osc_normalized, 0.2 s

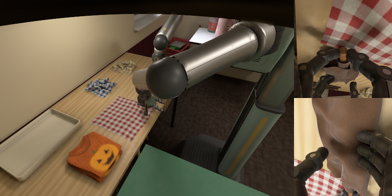R 511 80 820, 21 7 -97, -92 -33 -22, 45, tips 0 -32 145, 23 30 147, 0 30 146, -23 31 147. L 461 204 805, 12 -45 -89, 94 33 -4, 6, tips 0 13 144, 23 -84 143, 0 -11 145, -23 -87 141. Base. Camera 173 842 1446, 32 -70 -64, -91 -42 1

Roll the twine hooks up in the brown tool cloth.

[0.000, 0.000, 0.000, 0.000, 0.000, 0.000, 0.28, 0.000, 0.000, 0.000, 0.000, 0.006, 0.000, 0.000, 0.000, 0.000, 0.000, 0.000, 0.000, 0.007, -0.017, 0.002, 0.000, 0.000, 0.000, 1.00, 0.000, 0.000, 0.000, 0.000, 0.000, 0.000, 0.000, 0.000, 0.000, 0.000, 0.000, 0.000, 0.000, 0.000, 0.000]
